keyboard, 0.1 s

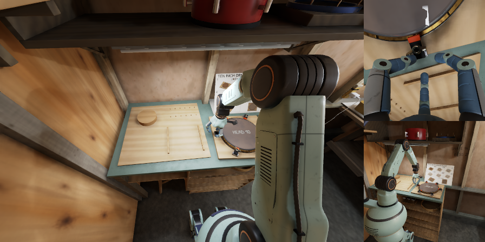R 213 641 450, 0 100 -1, -69 -1 -72, 42, tips 0 -26 145, 26 15 147, -27 16 147. Base. Head -5 50. Camera 707, 0 77 64, 100 0 0

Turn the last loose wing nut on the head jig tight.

> d5 r2 x3 thumb 0 7 0 index -5 -3 0 middle 5 -3 0
